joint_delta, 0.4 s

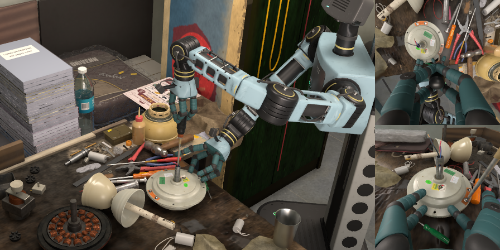R joints 42 -14 -68 75 3 -50 126, 492 276 73, 61 62 -49, 71 -70 0, 97, tips 19 -28 131, 19 85 120, -19 28 131, -19 -28 131. L joints 109 37 -94 70 101 -104 156, 549 240 246, -3 4 -100, 53 -85 -5, 0, tips 19 3 129, 19 -6 131, -19 -4 131, -19 5 130. Torso joints 495. Camera 524 1727 1172, 0 -84 -54, -100 -5 7

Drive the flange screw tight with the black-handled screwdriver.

R500498499491503502499501t500500500i500500500m500499500r500498501 L498503499499499501496500t499472478i500542460m500542459r500458460
